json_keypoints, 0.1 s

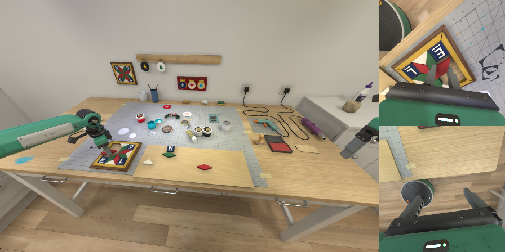R 408 -524 263, 0 0 -100, 0 -100 0, 110. L 575 449 50, -1 -1 -100, 75 66 -1, 29. Base. Camera 141 3 563, 79 3 -61, 3 -100 0
{"right": {"points": [408.9, -523.8, 382.6, 408.3, -459.3, 262.3, 408.4, -589.3, 262.8]}, "left": {"points": [576.3, 449.9, 170.4, 593.7, 465.2, 50.1, 557.1, 433.3, 50.6]}, "base": [0.0, 0.0, 0.000]}

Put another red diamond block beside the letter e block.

{"right": {"points": [408.8, -524.0, 382.7, 408.3, -459.4, 262.5, 408.4, -589.4, 262.9]}, "left": {"points": [576.9, 451.2, 169.7, 592.6, 465.1, 49.5, 559.7, 436.5, 49.8]}, "base": [-0.1, 0.1, 0.000]}
